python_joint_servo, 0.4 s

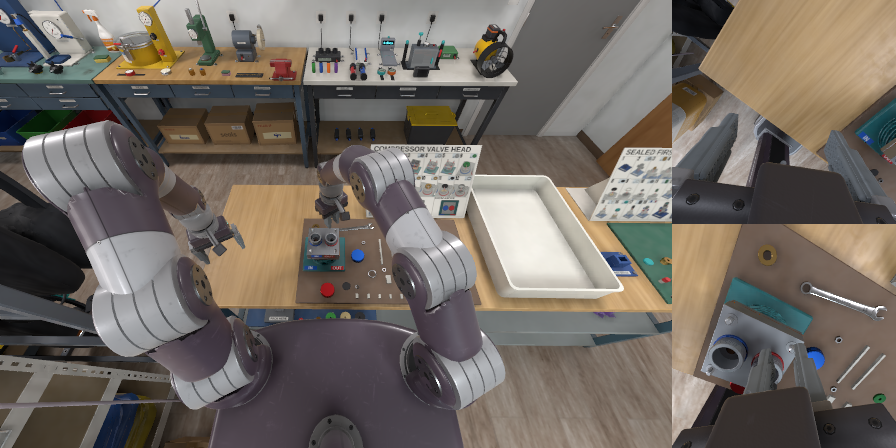R joints -25 48 16 72 0 45 -13, 506 16 168, -1 0 -100, 61 -79 -1, 23. L joints 25 18 22 113 0 27 4, 363 332 216, 1 0 -100, 49 -87 0, 94. Torso joints 850. Base. Head 0 55. Camera 14 2 855, 57 0 -82, 0 -100 0
right.servo_j([-0.428, 0.833, 0.271, 1.259, 0.007, 0.782, -0.231])
right.gripper.move(0.023)
left.servo_j([0.441, 0.308, 0.383, 1.975, 0.004, 0.463, 0.070])
left.gripper.move(0.094)
torso.move(0.850)
base.move(0.000, 0.000, 0.000)
head.move(0.002, 0.960)

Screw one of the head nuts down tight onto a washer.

right.servo_j([-0.255, 0.807, 0.345, 1.342, -0.003, 0.654, -0.818])
left.servo_j([0.442, 0.308, 0.383, 1.974, 0.003, 0.463, 0.070])
head.move(0.000, 0.960)
